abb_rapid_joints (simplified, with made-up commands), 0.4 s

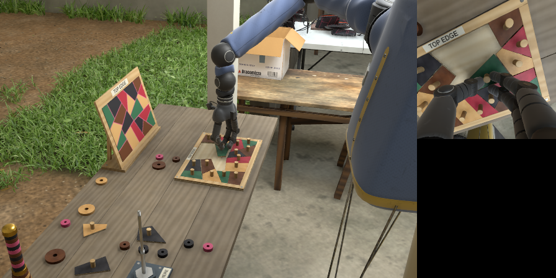R joints 95 70 -124 114 -62 -10 -106, 571 -503 47, 0 1 -100, -55 -83 -1, 8, tips 0 -16 176, 15 15 178, -15 14 178. Torso joints 833. Base. Camera 358 1130 966, 15 -87 -48, -99 -17 0
MoveAbsJ [95.2,70.4,-124.1,113.7,-62.0,-9.7,-106.1], v10, fine, tool0;
g_MoveTo 8.0;
Set_thumb [0.0,-15.9,176.2];
Set_index [15.2,15.1,178.2];
Set_middle [-15.2,14.2,177.7];
Set_torso [833.2];
Set_base [0.0,0.0,0.0];

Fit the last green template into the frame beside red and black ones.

MoveAbsJ [94.5,70.6,-124.2,113.5,-61.4,-10.0,-107.2], v30, fine, tool0;
g_MoveTo 5.2;
Set_thumb [0.0,-15.3,176.4];
Set_index [15.2,12.3,177.6];
Set_middle [-15.2,14.0,177.8];
